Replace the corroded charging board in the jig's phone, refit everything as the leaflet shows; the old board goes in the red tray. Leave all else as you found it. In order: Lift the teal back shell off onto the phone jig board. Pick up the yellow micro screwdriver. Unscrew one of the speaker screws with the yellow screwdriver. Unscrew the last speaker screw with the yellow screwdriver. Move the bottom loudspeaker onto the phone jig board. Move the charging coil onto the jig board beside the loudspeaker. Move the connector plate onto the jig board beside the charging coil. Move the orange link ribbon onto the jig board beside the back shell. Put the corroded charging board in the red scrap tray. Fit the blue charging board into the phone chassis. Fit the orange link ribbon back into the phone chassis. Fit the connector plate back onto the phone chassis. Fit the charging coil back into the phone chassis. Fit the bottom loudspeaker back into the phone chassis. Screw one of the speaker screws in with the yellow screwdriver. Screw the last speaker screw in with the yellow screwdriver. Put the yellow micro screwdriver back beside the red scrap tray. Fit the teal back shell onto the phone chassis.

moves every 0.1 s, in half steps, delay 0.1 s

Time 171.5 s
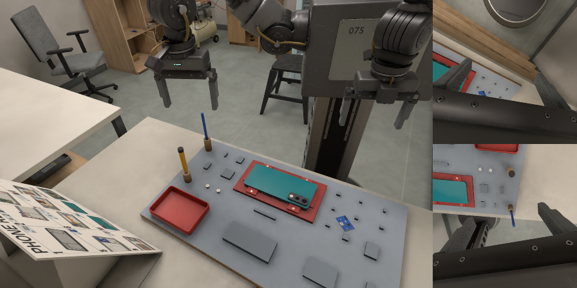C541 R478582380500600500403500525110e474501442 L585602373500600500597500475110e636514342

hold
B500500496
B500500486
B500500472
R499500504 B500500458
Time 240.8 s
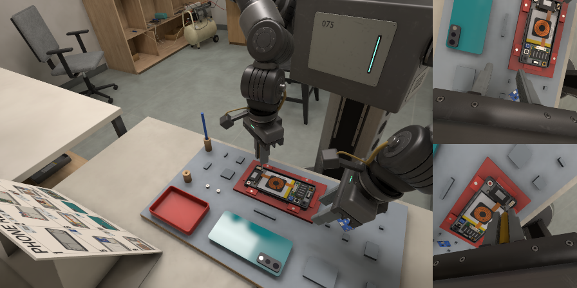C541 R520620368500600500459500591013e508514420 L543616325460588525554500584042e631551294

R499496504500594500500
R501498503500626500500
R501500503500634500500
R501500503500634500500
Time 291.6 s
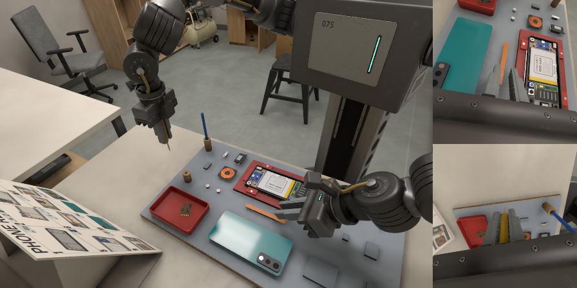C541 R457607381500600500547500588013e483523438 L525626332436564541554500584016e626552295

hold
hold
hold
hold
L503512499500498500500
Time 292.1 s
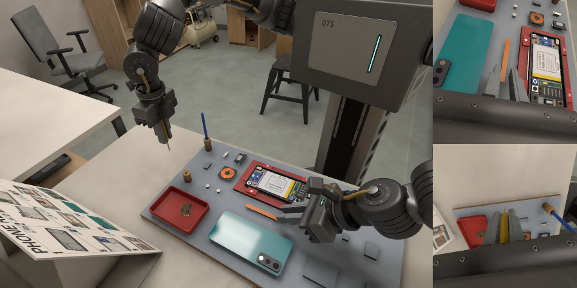C541 R456607381500600500547500588013e483523438 L526628331436564542555500584016e627555294

L503522499500496500500
L502526501
L500520500
hold
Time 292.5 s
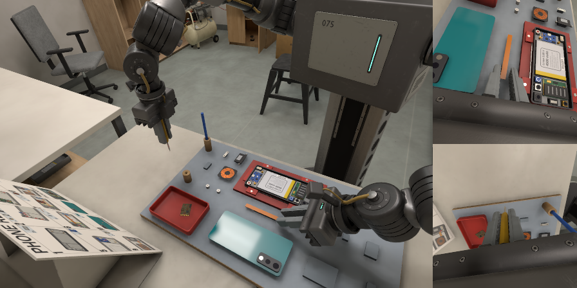C541 R457607381500600500547500588013e483523438 L526631331435564541553500585016e627557294

hold
hold
L501500503500500500484
hold
hold
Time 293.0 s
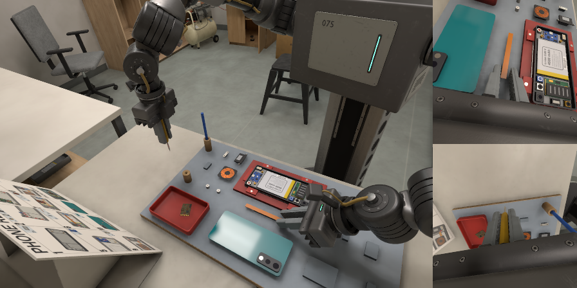C541 R457607381500600500547500588013e483523438 L526632331435564541553500585016e627558294

hold
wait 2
L500494500
L500486500
L502474505
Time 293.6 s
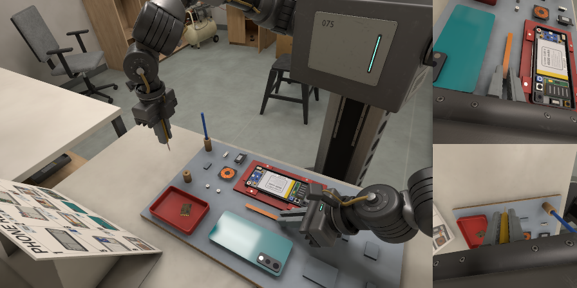C541 R457607381500600500547500588013e483523438 L526632331435564541553500585009e627558294

L507464515
L518466534
L530478559
L536490572500502500500
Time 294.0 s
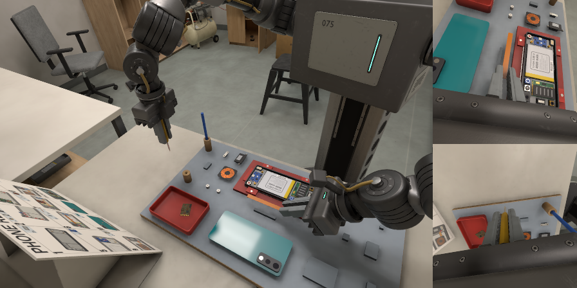C541 R456607381500600500547500588013e483523438 L528626335435564541553500585009e629554294

L535496569e506494500
L532502560
L525508551
L520512541
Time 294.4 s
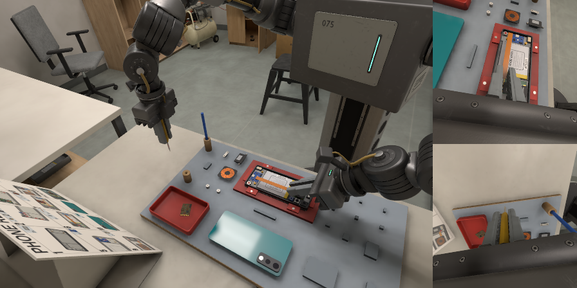C541 R457607381500600500547500588013e483523438 L535625348435564541553500584009e631554294

L515512531500502500500
L511510518
hold
hold
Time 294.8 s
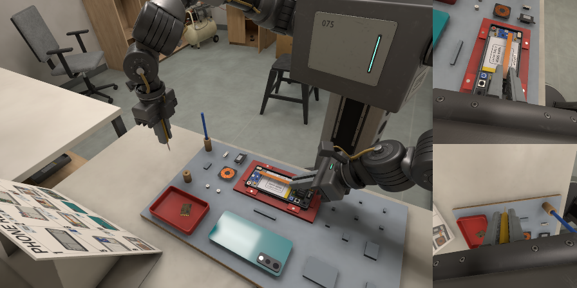C541 R457607381500600500547500588013e483523438 L537628353436564541554500584009e630556294

hold
L502504501
L501508503
L501510503
L499510502
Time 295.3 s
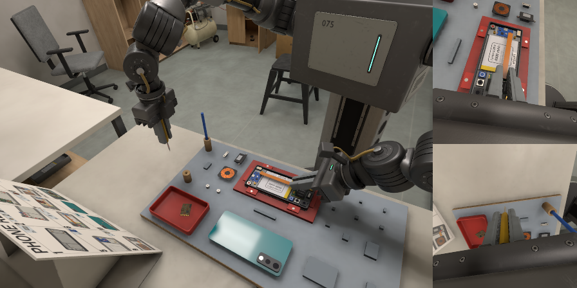C541 R457607381500600500547500588013e483523438 L538629354436564542554500584009e630556294

hold
L500502500500500500510
L502500501500500500507
hold
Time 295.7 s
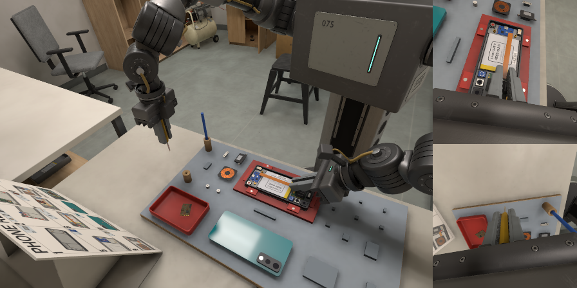C541 R456607381500600500547500588013e483523438 L538630354436564542554500584009e630557293

hold
L500498500
L495486502
L489476507
